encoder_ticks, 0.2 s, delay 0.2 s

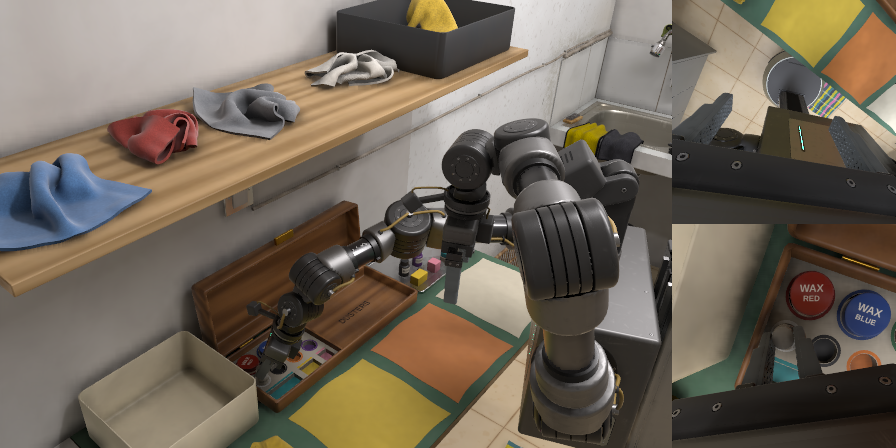R joints 95 -17 -109 46 -63 -4 145, 681 89 56, 43 8 -90, 19 -98 0, 22. L joints 170 25 -105 118 -70 73 -173, 275 157 455, 0 0 -100, 0 -100 0, 110. Torso joints 666. Base. Camera 188 1019 1060, 28 -81 -52, -94 -33 0
3126,1855,806,2572,1333,2006,3699,22,3980,2331,850,3385,1255,2875,79,110,666,0,0,2048

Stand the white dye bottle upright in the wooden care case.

3126,1854,805,2570,1333,2007,3698,37,3980,2331,850,3385,1254,2876,79,110,666,0,0,2048
